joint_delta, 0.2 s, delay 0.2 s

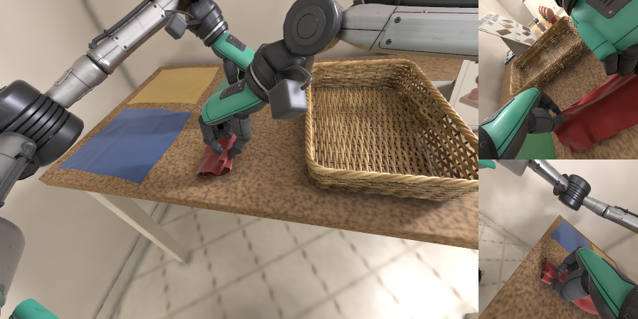R joints 119 15 -89 94 115 -51 -24, 452 175 850, -2 12 -99, -14 98 12, 0, tips 15 39 122, 17 54 123, 7 45 63, -10 43 56, -22 42 51. L joints 107 46 -69 76 106 -88 -50, 623 207 851, -2 12 -99, -15 98 12, 0, tips 16 -47 124, 15 -62 126, 6 -45 63, -10 -42 56, -22 -42 51. Torso joints 83. Base. Head 22 28. Camera 242 35 1097, 59 33 -73, 35 -93 -14

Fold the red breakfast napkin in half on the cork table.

R493533476527500511483500t500502499i500498499m500500501r500500500l500500500 L492489475508503542505500t500491497i502513496m500500500r500501500l501501500 B500500500 E500500
